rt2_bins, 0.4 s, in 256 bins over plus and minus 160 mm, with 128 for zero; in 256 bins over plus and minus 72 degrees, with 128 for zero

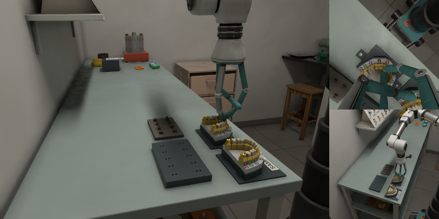R 350 -46 66, -2 -1 -100, -29 96 0, 33, tips 0 54 154, 7 4 200, -7 3 200. Base. Camera 606 518 311, -15 -92 -36, -99 16 -1

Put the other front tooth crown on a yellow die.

0 128 128 127 128 128 128 211 128 128 128 128 128 128 128 128 128 128 128 128
